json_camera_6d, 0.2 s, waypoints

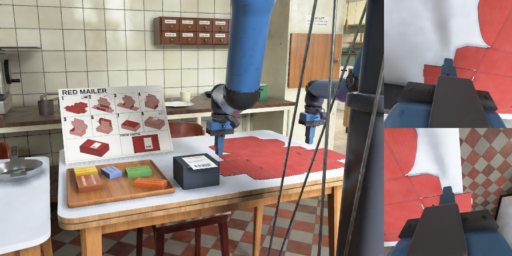R 498 54 1463, -2 96 28, 93 -8 35, 0. L 103 90 1314, -2 96 28, 93 -8 35, 0. Base. Camera 1165, 0 -98 -22
{"right": {"position": [0.498, 0.054, 1.463], "rotation": [-0.355, -0.269, 0.895, 0.935, -0.078, 0.347], "gripper": 0.000}, "left": {"position": [0.103, 0.090, 1.314], "rotation": [-0.361, -0.266, 0.894, 0.932, -0.082, 0.352], "gripper": 0.000}, "base": [0.000, 0.000, 0.000]}

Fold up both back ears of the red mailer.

{"right": {"position": [0.497, 0.060, 1.463], "rotation": [-0.355, -0.269, 0.895, 0.935, -0.078, 0.347], "gripper": 0.000}, "left": {"position": [0.104, 0.096, 1.316], "rotation": [-0.361, -0.266, 0.894, 0.932, -0.082, 0.352], "gripper": 0.000}, "base": [0.000, 0.000, 0.000]}
